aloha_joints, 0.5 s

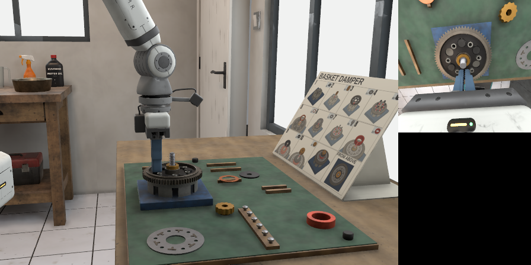R joints -33 32 118 0 30 23, 447 249 905, 0 0 -100, 17 -98 0, 3. Torso joints 539. Base. Camera 522 -593 1155, 2 98 -21, 100 -2 0
[-0.573, 0.554, 2.065, 0.000, 0.525, 0.398, 0.03, 0.539, 0.000, 0.000, 0.000]

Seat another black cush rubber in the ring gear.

[-0.574, 0.529, 2.062, 0.000, 0.552, 0.400, 0.06, 0.539, 0.000, 0.000, 0.000]
